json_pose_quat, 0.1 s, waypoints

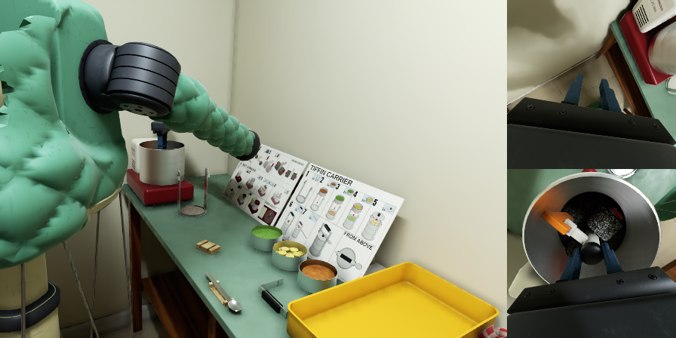R 799 113 1071, 0 -1 -100, -98 -18 0, 37. L 588 420 1134, 40 4 -91, 9 -100 0, 32. Base. Camera -616 -658 1442, 93 23 -27, 26 -96 7
{"right": {"position": [0.799, 0.113, 1.071], "rotation": [0.001, 0.768, -0.641, 0.004], "gripper": 0.037}, "left": {"position": [0.588, 0.420, 1.134], "rotation": [0.009, -0.977, -0.044, -0.207], "gripper": 0.032}, "base": [0.000, 0.000, 0.000]}

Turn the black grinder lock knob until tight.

{"right": {"position": [0.797, 0.113, 1.070], "rotation": [0.003, 0.768, -0.640, 0.003], "gripper": 0.047}, "left": {"position": [0.589, 0.420, 1.134], "rotation": [0.007, -0.978, -0.041, -0.206]}}
